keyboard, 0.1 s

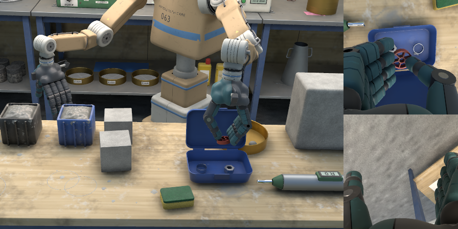R -512 962 1817, 0 100 0, 73 0 -68, 156, tips 0 -96 181, 43 93 184, 14 93 184, -14 93 184, -43 93 184. L 207 749 1235, -3 98 -20, -100 -3 0, 20, tips 0 23 181, 43 -23 183, 14 -23 183, -14 -23 183, -43 -23 183. Camera 1699, 2 49 87, 100 -5 0

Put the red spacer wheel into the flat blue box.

L> a5 f20 s6 q5 x15
